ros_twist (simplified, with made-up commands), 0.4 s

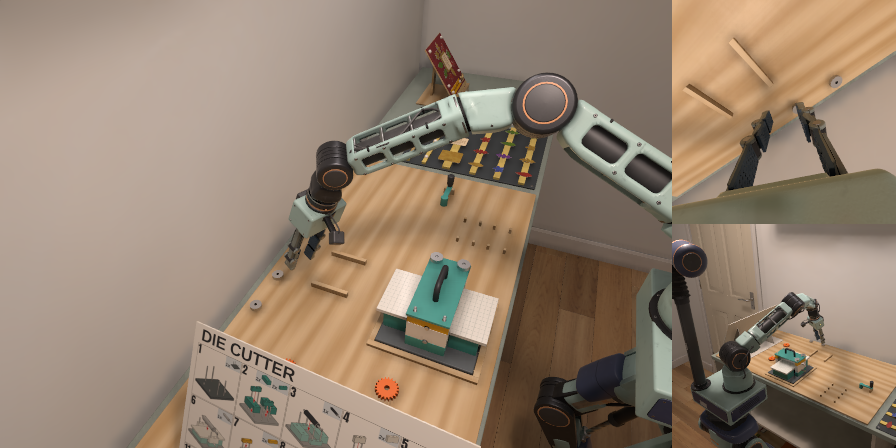R 760 48 916, 34 0 -94, 34 93 12, 44. Base. Camera 338 681 1657, 35 -67 -65, -90 -43 -4

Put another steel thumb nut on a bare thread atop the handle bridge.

twist: {linear: {x: 0.106, y: 0.029, z: -0.040}, angular: {x: -0.25, y: -0.12, z: 0.62}}
gripper: {position: 0.044}
cmd_vel: {linear: {x: 0.000, y: 0.000}, angular: {z: 0.000}}
